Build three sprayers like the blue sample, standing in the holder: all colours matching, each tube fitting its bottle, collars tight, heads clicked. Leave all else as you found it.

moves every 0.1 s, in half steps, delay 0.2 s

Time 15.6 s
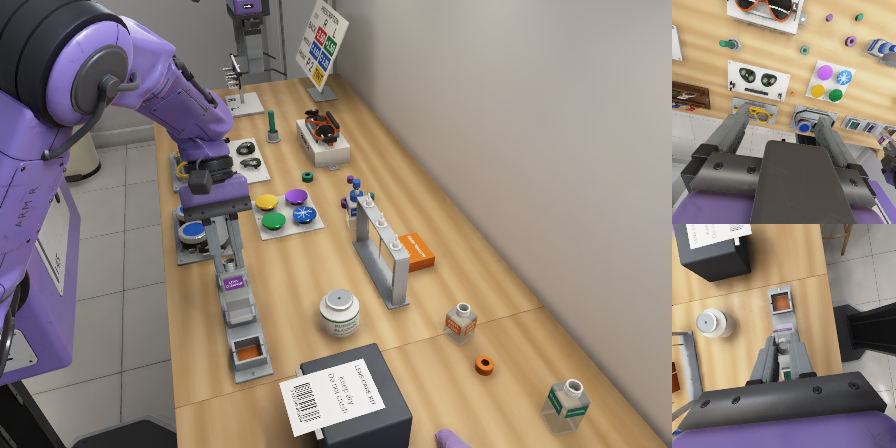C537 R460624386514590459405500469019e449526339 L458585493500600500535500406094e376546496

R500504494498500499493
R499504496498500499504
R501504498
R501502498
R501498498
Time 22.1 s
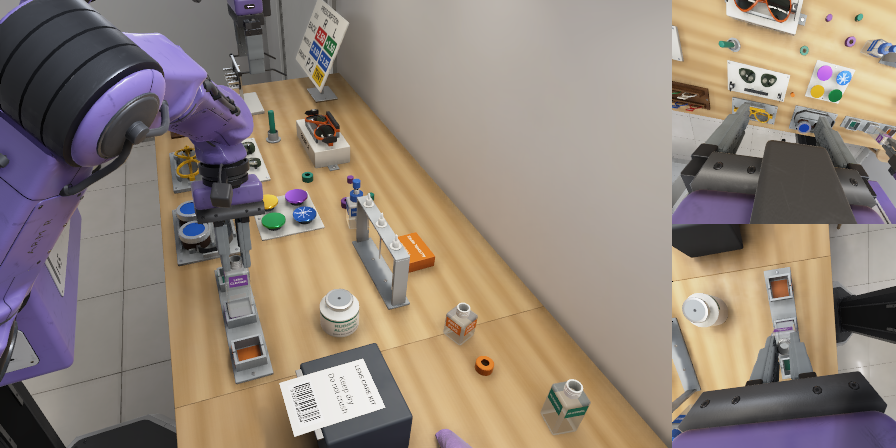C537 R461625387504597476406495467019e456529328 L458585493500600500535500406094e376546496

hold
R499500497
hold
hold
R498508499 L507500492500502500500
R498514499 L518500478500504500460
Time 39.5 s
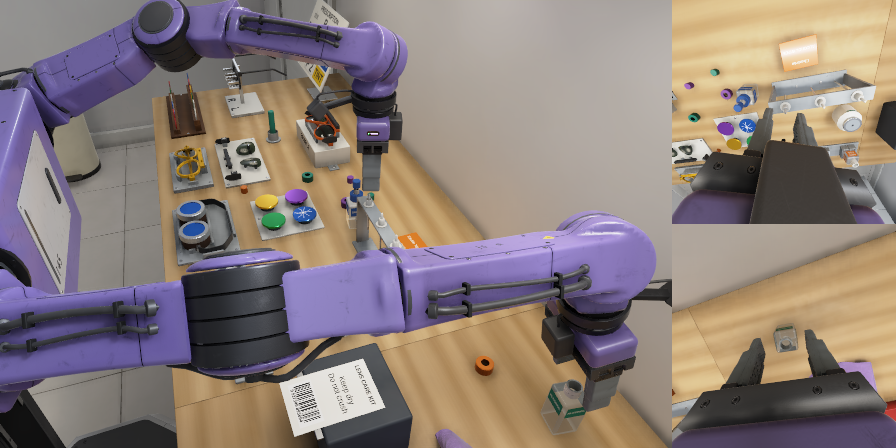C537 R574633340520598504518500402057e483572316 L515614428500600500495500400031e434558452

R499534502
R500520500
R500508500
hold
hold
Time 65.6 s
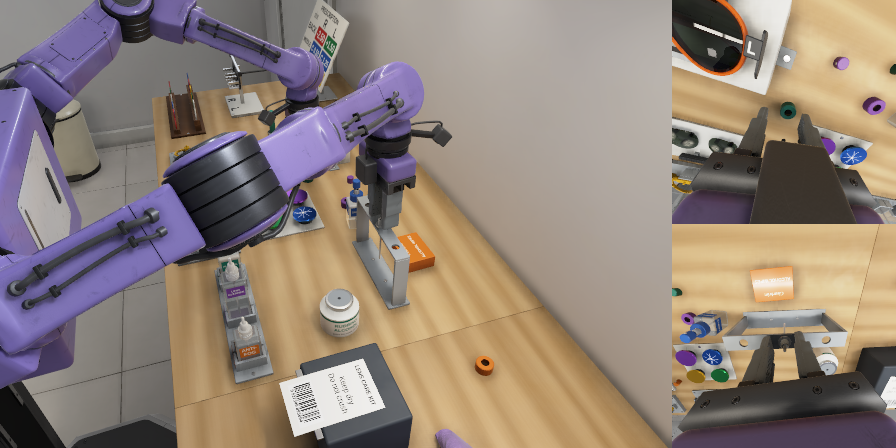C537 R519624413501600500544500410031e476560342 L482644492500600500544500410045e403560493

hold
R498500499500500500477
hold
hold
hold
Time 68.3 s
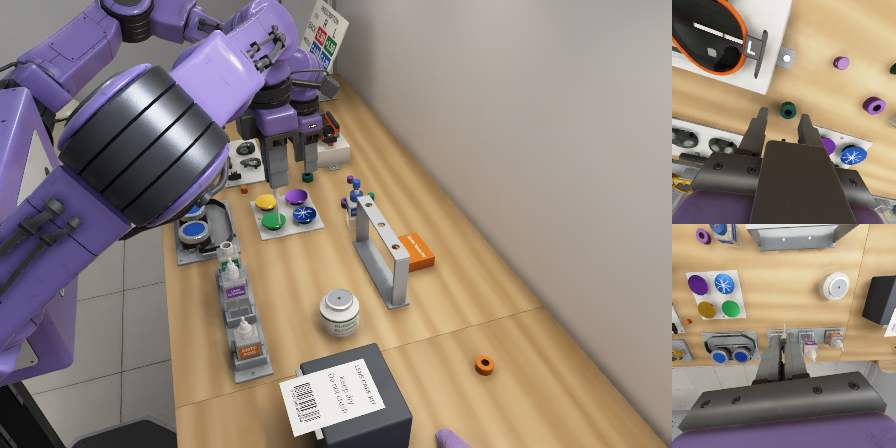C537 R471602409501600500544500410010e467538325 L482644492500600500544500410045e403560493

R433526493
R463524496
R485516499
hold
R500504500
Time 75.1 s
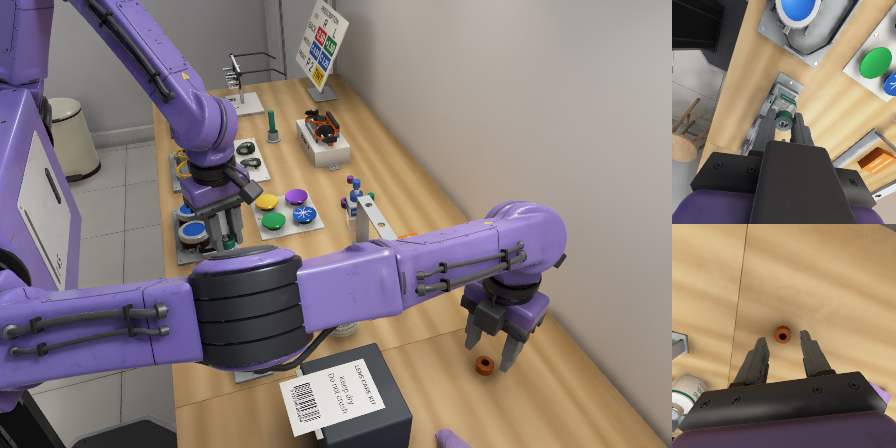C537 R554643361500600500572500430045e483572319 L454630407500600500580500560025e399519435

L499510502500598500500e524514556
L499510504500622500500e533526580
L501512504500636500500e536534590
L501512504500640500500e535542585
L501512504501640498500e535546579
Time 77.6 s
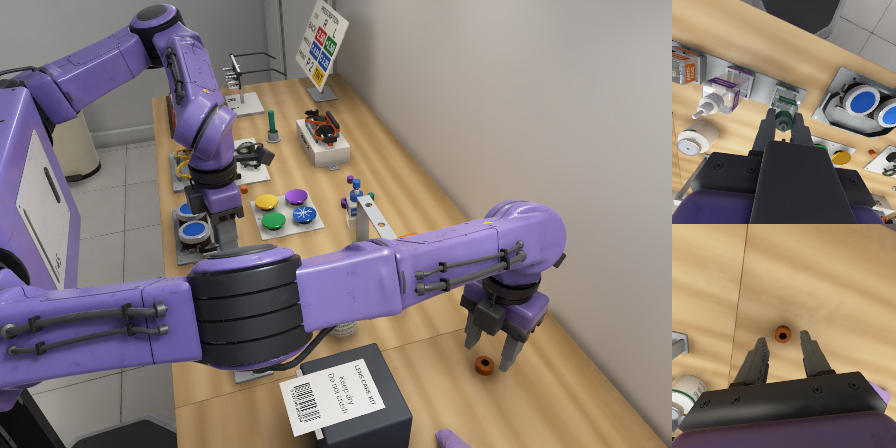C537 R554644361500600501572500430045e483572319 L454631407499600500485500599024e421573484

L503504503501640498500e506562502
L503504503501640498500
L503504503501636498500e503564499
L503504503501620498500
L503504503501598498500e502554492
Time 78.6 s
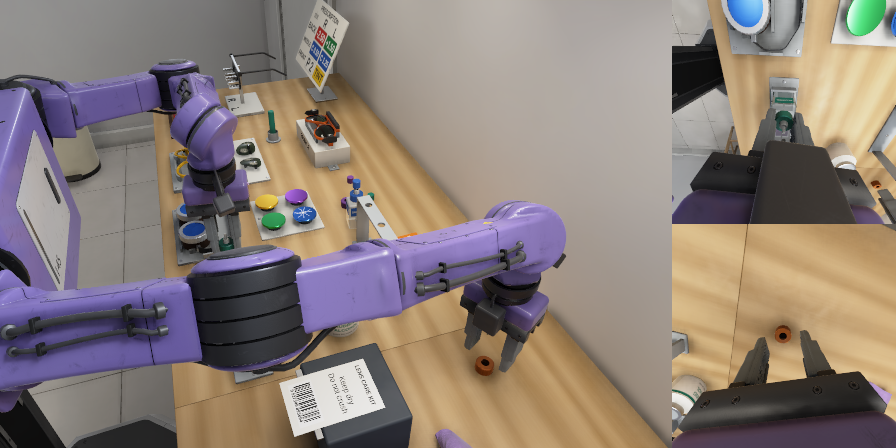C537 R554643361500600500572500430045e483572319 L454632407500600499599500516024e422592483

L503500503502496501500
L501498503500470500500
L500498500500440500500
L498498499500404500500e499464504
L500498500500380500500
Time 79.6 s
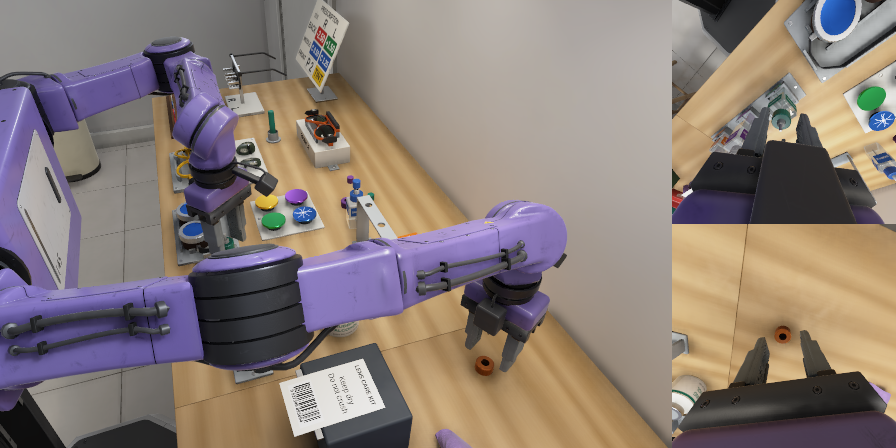C537 R554644361500600500572500430045e483572319 L455631407500600500533500595040e421578485

L498500499499362502500e494452492
L500498500499362502500
L500498500500362500500e491444489
L500498500500364500500
L500500500500364500500e490446484
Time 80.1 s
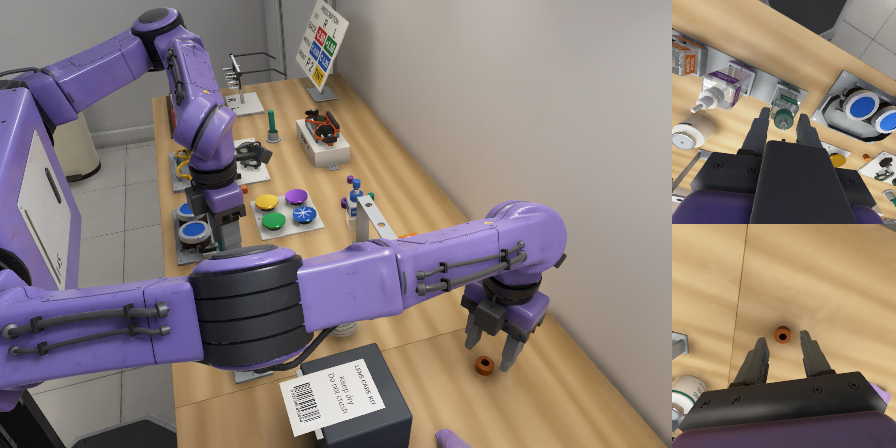C537 R554644361500600500572500430045e483572319 L454632407500600500430500572040e420566483

L500500500499362502500
L500500500499362502500e488446479
L500498500500362500500e487446477
L500498500500362500500
L498500499500362500500e485444468
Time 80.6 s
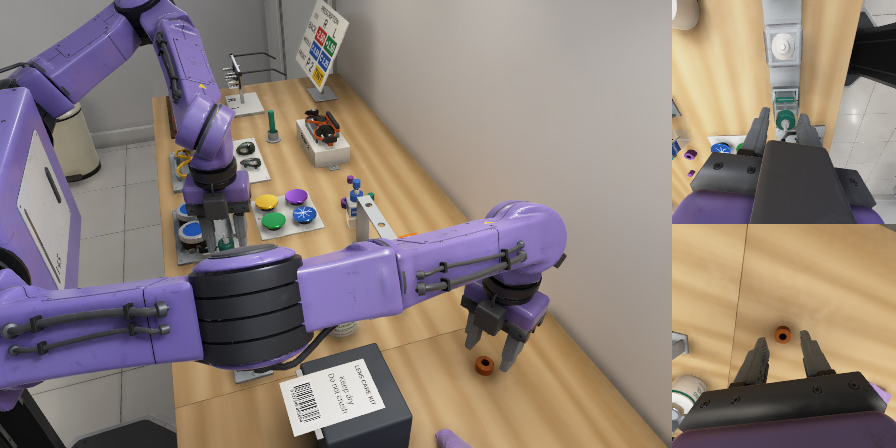C537 R554644361500600500572500430045e483572319 L455632407500600500408500460040e417553479

L500500500499362502500
L500500500499362502500e481444460
L500498500499362502500
L500498500500364500500e477444453
L500498500500364500500
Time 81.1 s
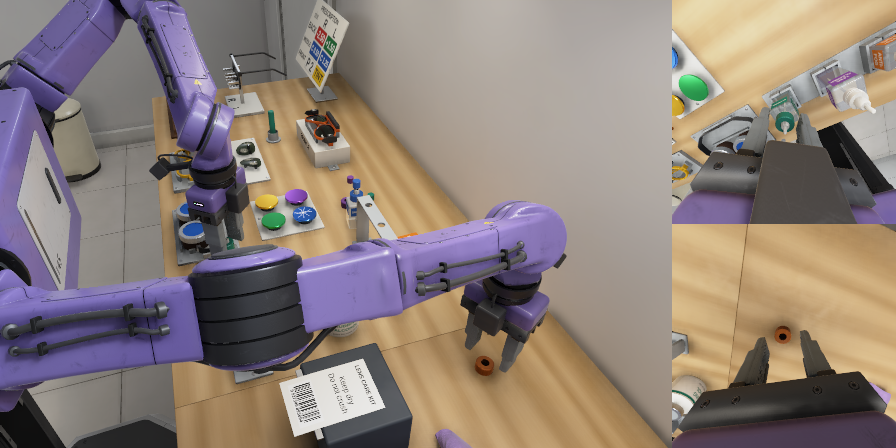C537 R554644361500600500572500430045e483572319 L455632407500600500484500401040e413539470

L498500499500362500500e477448442
L500500500500362500500
L500500500500362500500e474456433
L500500500500364500500
L500500500500364500500e471464427
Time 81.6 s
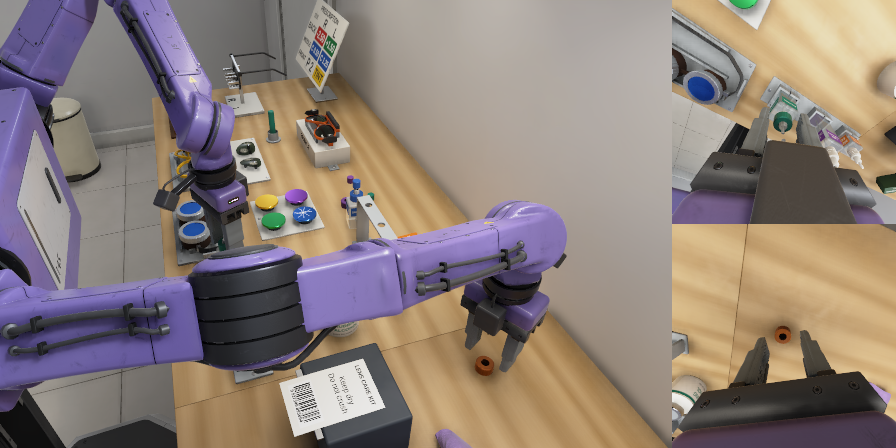C537 R554644361500600500572500430045e483572319 L454632407500600500581500441040e407527455

L500498500500366500500
L500498500500382500500
L500500500500406500460e481484448
L500500500500444500500
L500500500500474500500
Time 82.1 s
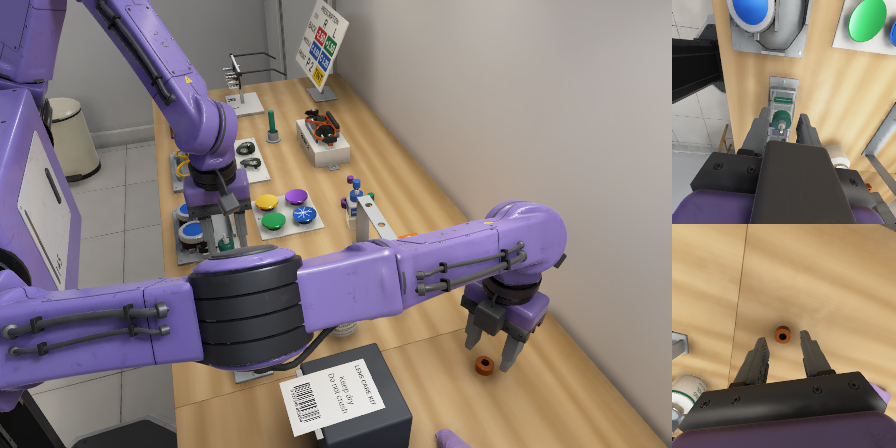C537 R554644361500600500572500430045e483572319 L455631407500600500592500539038e401520439

hold
L500500500500504500500
L500500500500530500500
L500500500498562499500
L500502500498596499500e521518559
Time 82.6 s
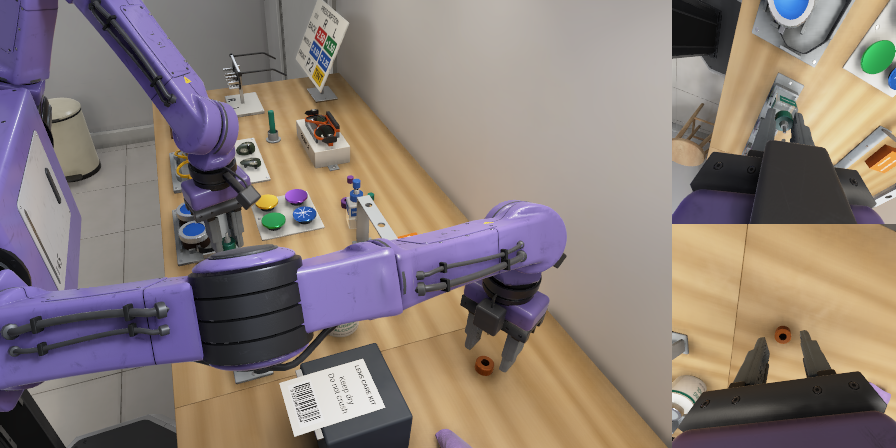C537 R554644361500600500572500430045e483572319 L454631407500600500585500553025e401520438

L499502502500620500500
L499502502501634498500e529534579
L499500502501638498500
L500500500500638500500e530546577
L500502500500636500500
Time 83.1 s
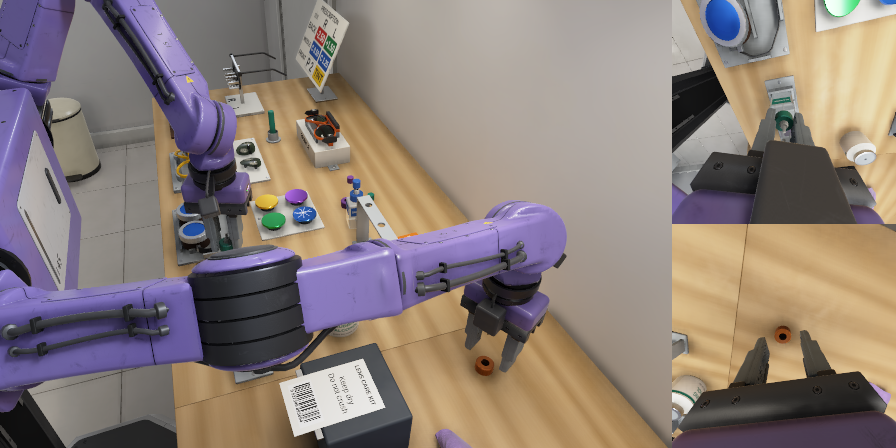C537 R554644361500600501572500430045e483572319 L454632407500600500596500472025e406526454

L500502500500636500500e530556569
L499500502500638500500
L499502502500638500500e526560557
L499502502502638501500
L499502502503638499500e524560543
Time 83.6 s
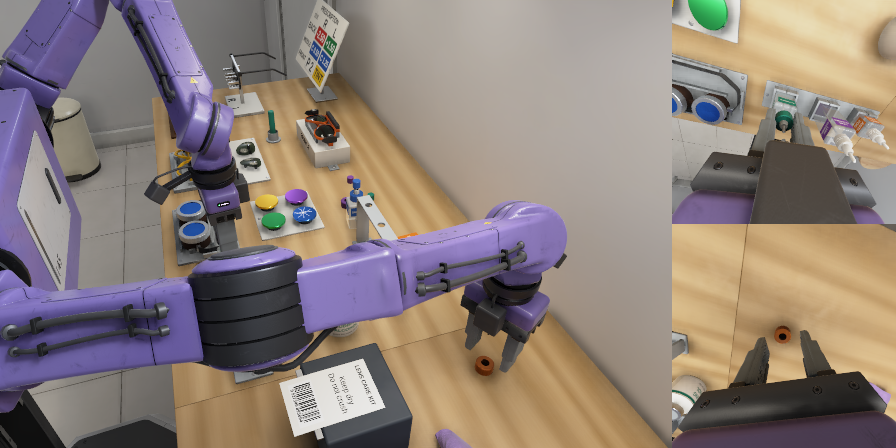C537 R554644361500600501572500430045e483572319 L454632407500600499507499400025e412538469

L499502502503638499500
L501502503501636498500e518562535
L501502503500636500500
L501502503503638499500e517560526
L501502503503638499500
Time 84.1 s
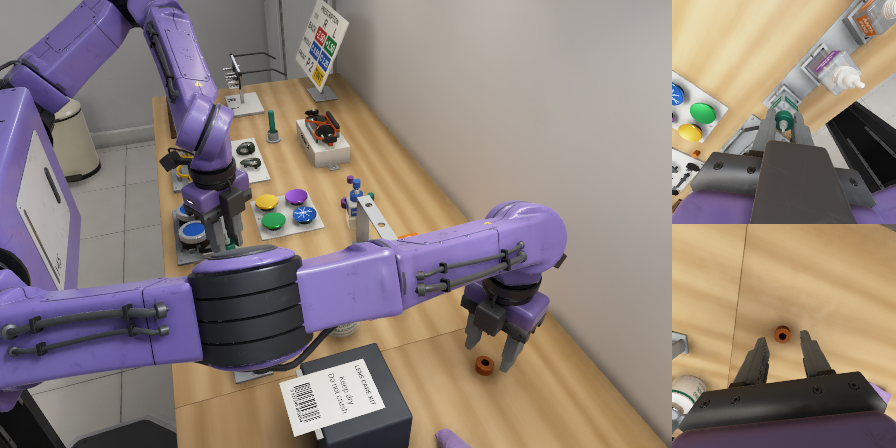C537 R554644361500600501572500430045e483572319 L454632407500600499414499448025e416552478

L501502503501638498500e515560519
L501502503501638498500
L502502501501638498500e509556518
L500502500501638498500
L500502500500638500500e510556509
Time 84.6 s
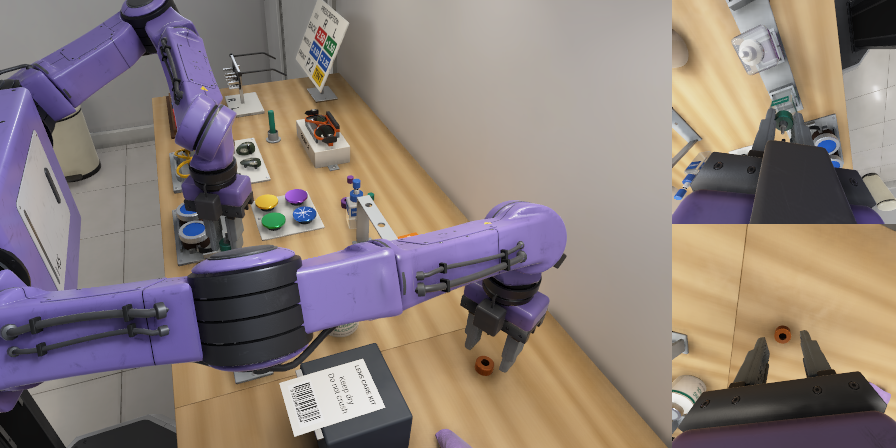C537 R554644361500600501572500430045e483572319 L454632407500600500410500544025e419565483

L500502500500638500500
L499502502500638500500e509560505
L499502502500638500500
L499502502501638498500e506556500
L499502502503638499500
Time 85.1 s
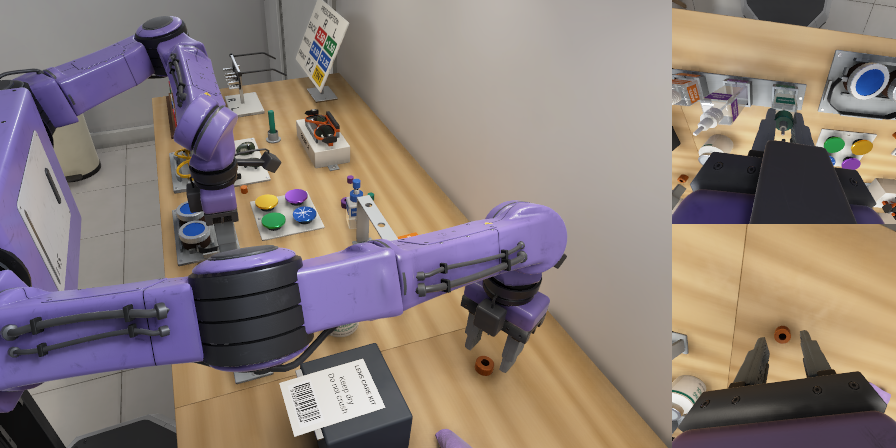C537 R554644360500600501572500430045e483572319 L455632407500600499498501600025e421578485

L499502502503638499500e506554496
L499502502503636499500
L501502503503618499500e504550493
L501502503503596499500
L501502503501558498500
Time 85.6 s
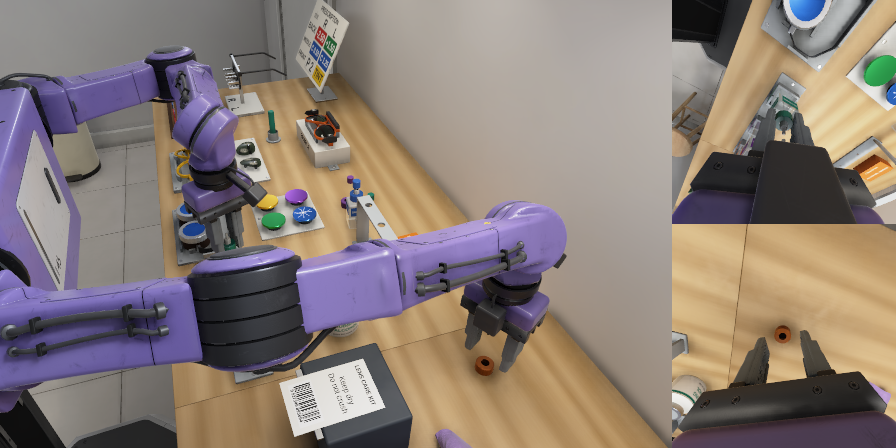C537 R554644360500600501572500430045e483572319 L454632407500600499588501548025e422590484

hold
hold
hold
L502502501502500501515
hold
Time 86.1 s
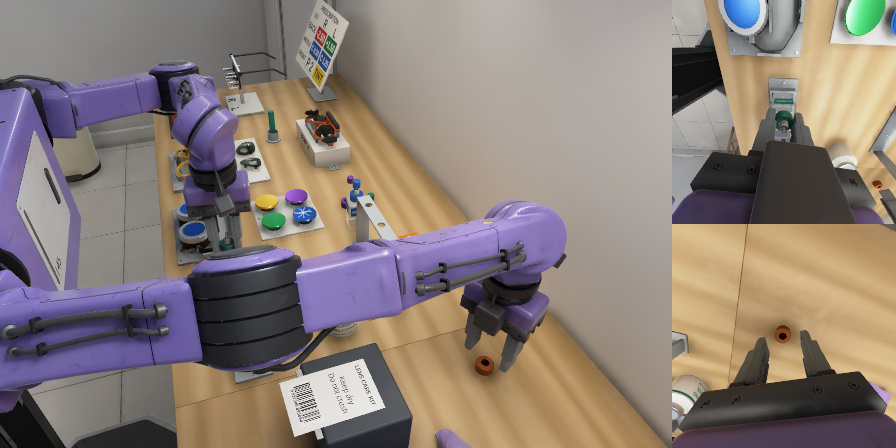C537 R554644360500600501572500430045e483572319 L454632407500600499599500516025e422593484

hold
L499498497
L497498497501494498500
L498498499500472500500
L500500500500442500500e498476506
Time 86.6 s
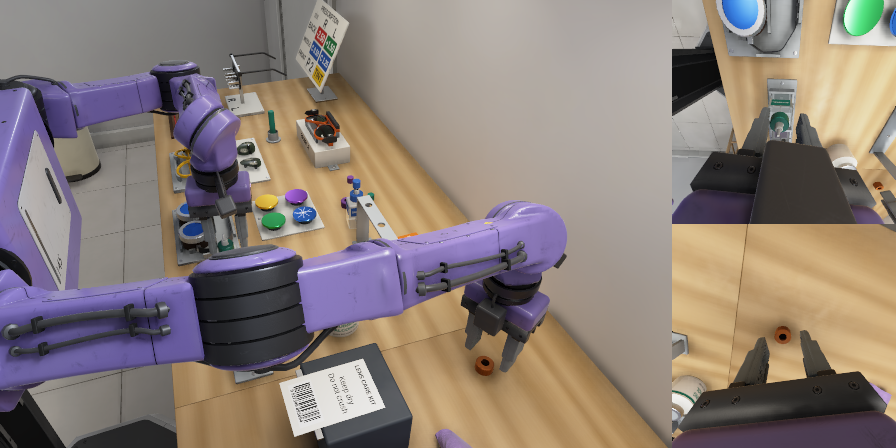C537 R554644361500600500572500430045e483572319 L455632407500600500599500516040e422592483

L500500500500408500500e498466506
L500500500500384500500
L500498500500370500500e496452505
L500498500500366500500
L498500499500366500500e496450501
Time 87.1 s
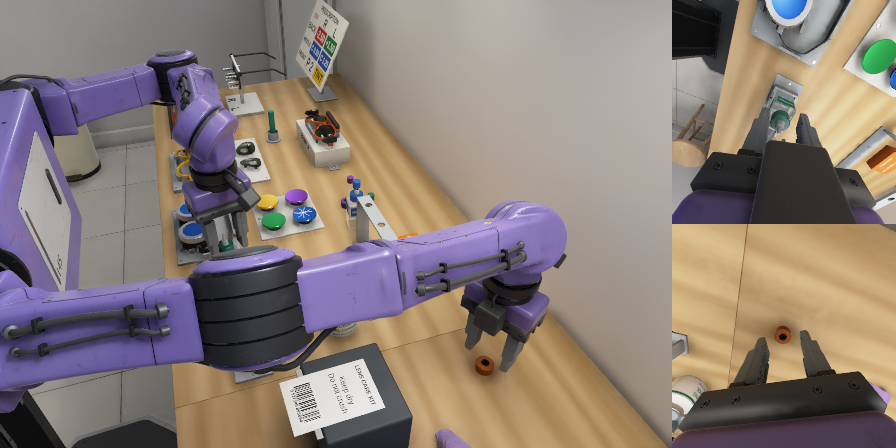C537 R554644361500600500572500430045e483572319 L455632407500600500571500570040e422584484

L498500499500366500500
L500500500500366500500e495450496
L500498500500366500500
L500498500499366502500e491448495
L500498500499370502500
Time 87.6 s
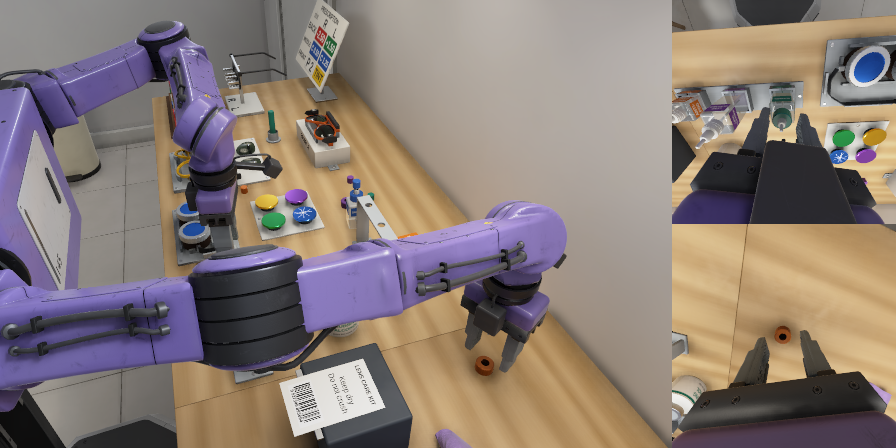C537 R554644361500600500572500430045e483572319 L455632407500600500472500596040e421572484

L500500500500386500500e492458491
L500500500500408500460
L498500499500444500500
hold
L500498500500494500500
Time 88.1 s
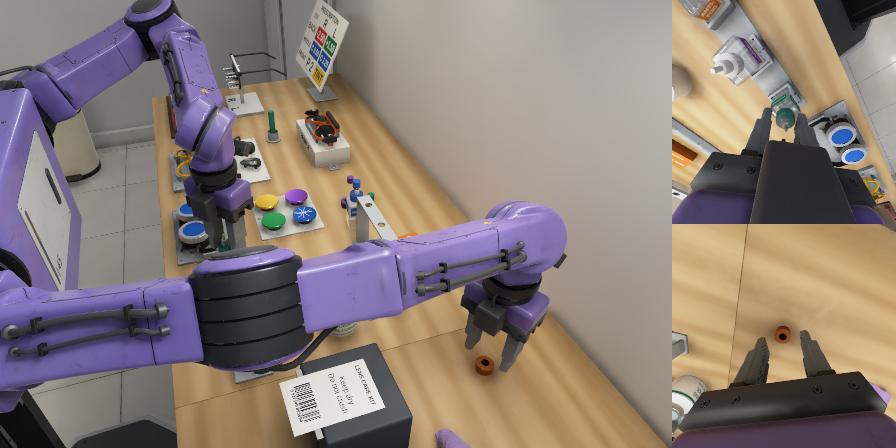C537 R554644361500600500572500430045e483572319 L454632407500600500407500538025e419562482

L500500500500504500500
L500500500500528500500
L500500500500560500500e506528508
L500500500500594500500
L500500500498616499500e510554509
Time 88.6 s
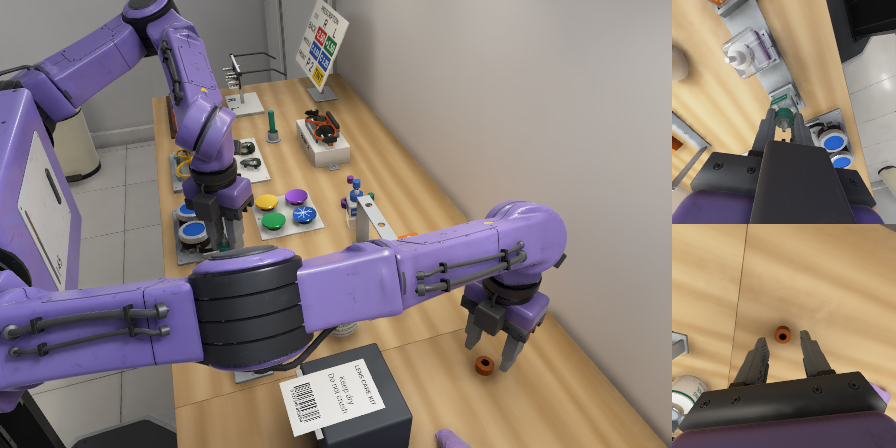C537 R554644361500600500572500430045e483572319 L454632407500600500409500542025e419564482

L500500500500628500500
L499500502500632500500e505554510
L499500502501634498500
L499502502500634500500e504554506
L499502504503636499500
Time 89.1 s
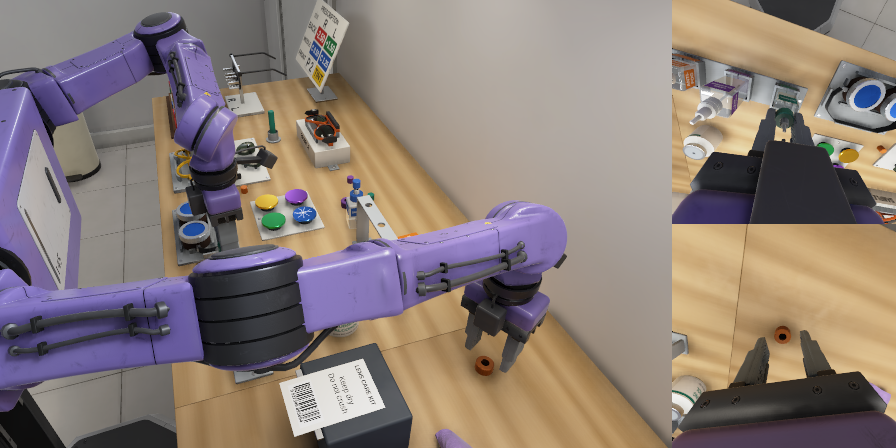C537 R554644360500600501572500430045e483572319 L455632407500600499481501598025e421575485

L499502504503636499500e507556498
L499502504503636499500
L501502504503634499500e504558495
L503502505503618499500
L503502505503594499500
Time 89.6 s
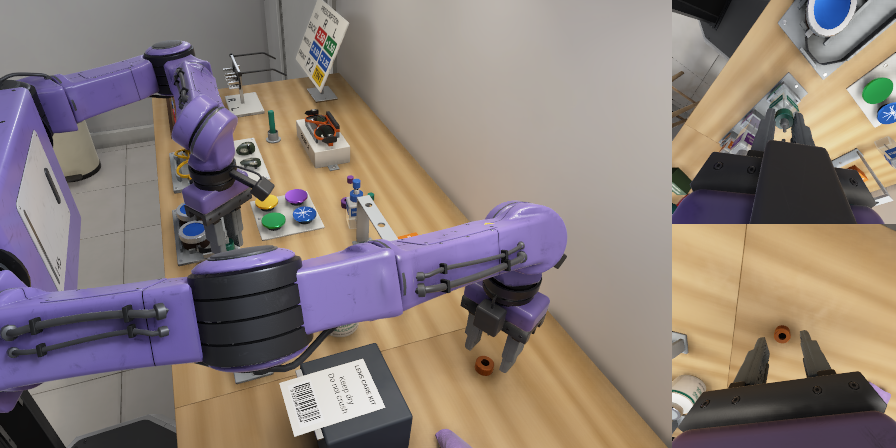C537 R554644360500600501572500430045e483572319 L454632407500600499576501565025e422588484

L503502503503560499500
hold
hold
L502502501501502498500
hold
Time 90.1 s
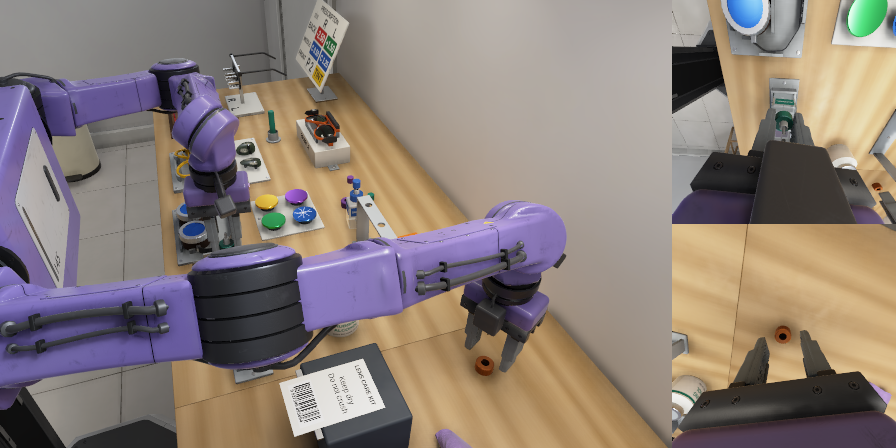C537 R554644361500600500572500430045e483572319 L454632407499600500599501516024e422592483

L504500501501500498519
hold
L502500501
hold
L498498499
L498488499
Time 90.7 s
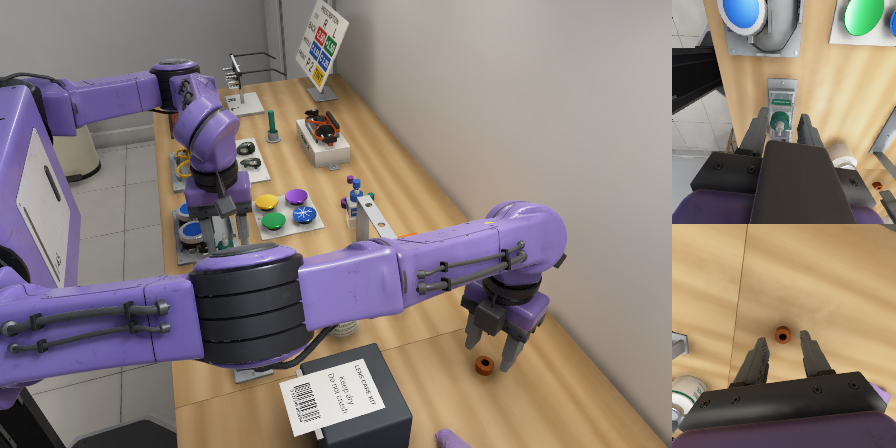C537 R554644361500600500572500430045e483572319 L455632407500600500599500516043e422592483

L499474502
L503452505500494500500e501466503
L509438511500482500500e501452503
L520442523502456501500e493442508
L531458540504430501500e489444509
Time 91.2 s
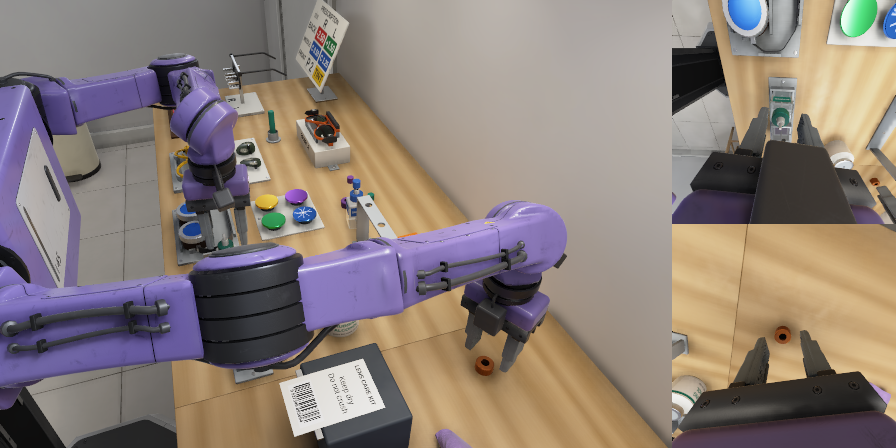C537 R554644361500600500572500430045e483572319 L455626408500600500598500518043e422586484

L542478553505406504500
L550490560505394504500
L551500563504386506500
L551502563504384506500e485464506
L551504563504384508500e485474508
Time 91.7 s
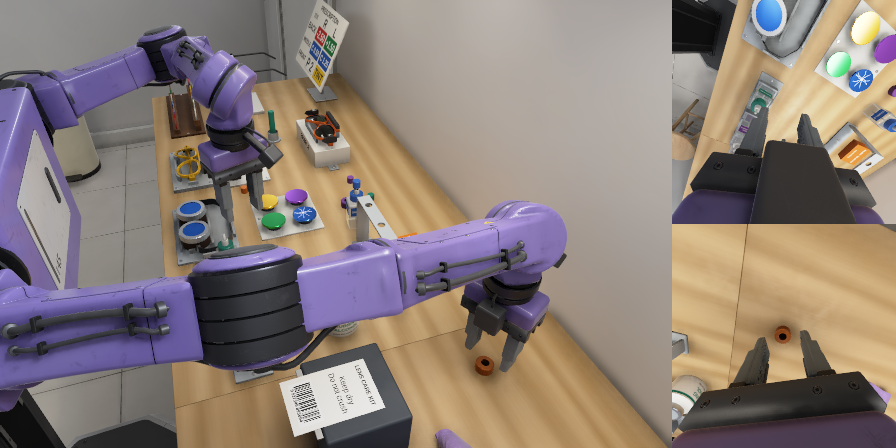C537 R554644361500600500572500430045e483572319 L463619418497600502568500574043e419574487

L551504563502384507500e488478505
L551504563500384506500e488478505
L552502561500384506500e491480503
L554502560498384506500e493484502
L554504560498384506500e493488502
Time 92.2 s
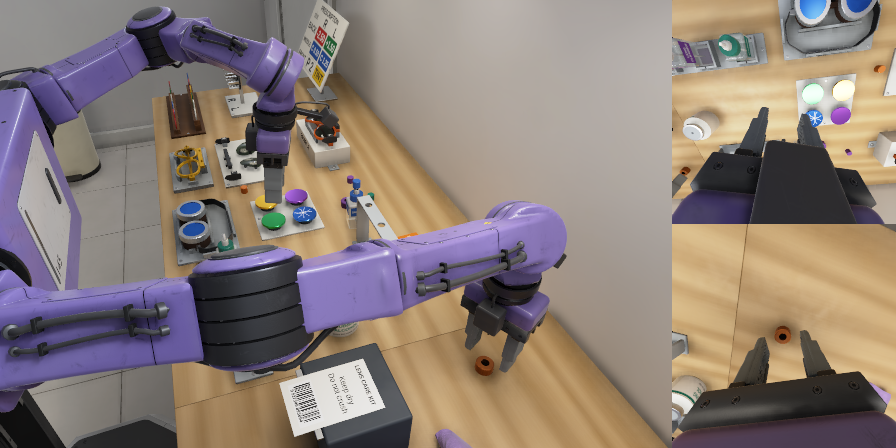C537 R554644361500600500572500430045e483572319 L476620434490599497471500596043e416569488

L556504560496386505500e493490502
L554504560494386504500e493490502
L556502560493384502500e492492504
L558504561493384502500e495494503
L557508563494384500500e497496503
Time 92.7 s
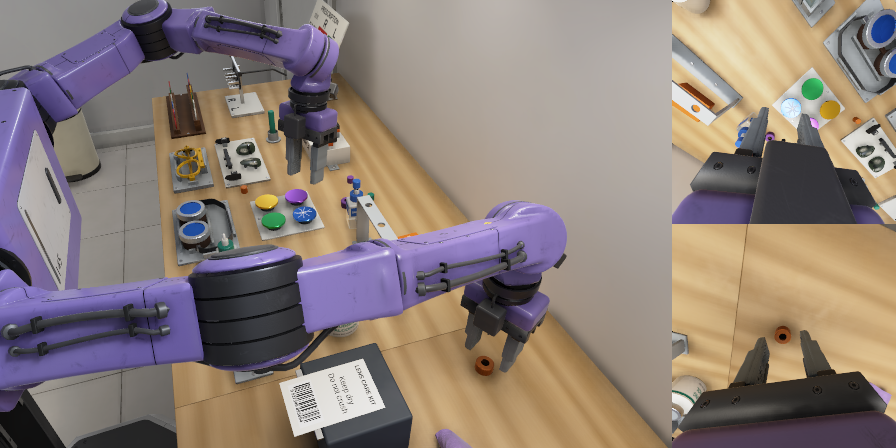C537 R554644361500600500572500430045e483572319 L488621446493599486410500543043e414566488

L557514563494386500500e497496501
L556524560494392498500e497500501
L552536555495402496500e502504501
L538556540497428497500e504514501
L524572524499454497500e506522502
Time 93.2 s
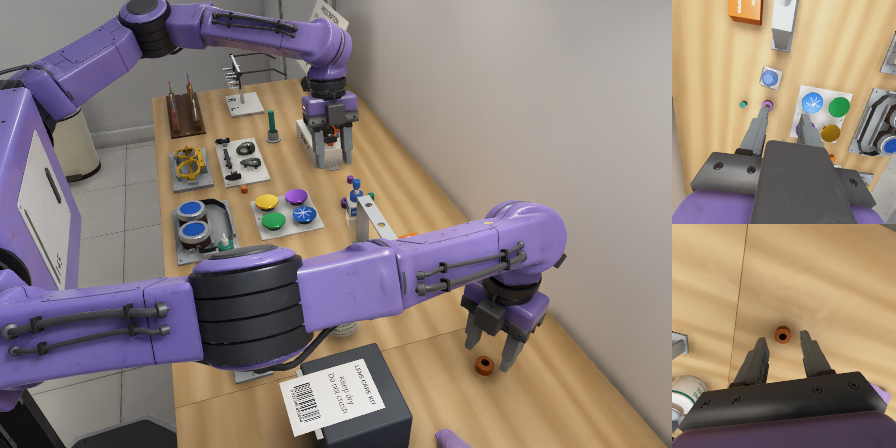C537 R554644361500600500572500430045e483572319 L501624461509598481410500455043e414566488

L509578511500478500500e506526502
L503570503e503528503
L500552500
L499534497
hold
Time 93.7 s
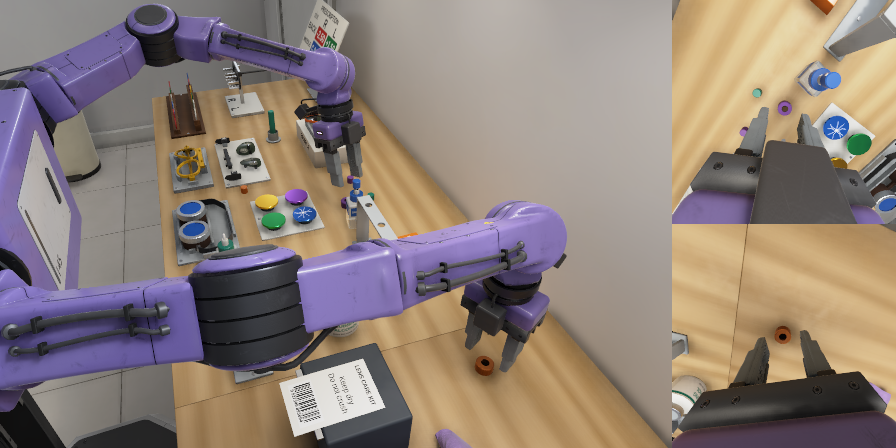C537 R554644361500600500572500430045e483572319 L505640465515597483427499432043e416571488

L498506499
hold
hold
L499508497499500497500
L497518495497500495500
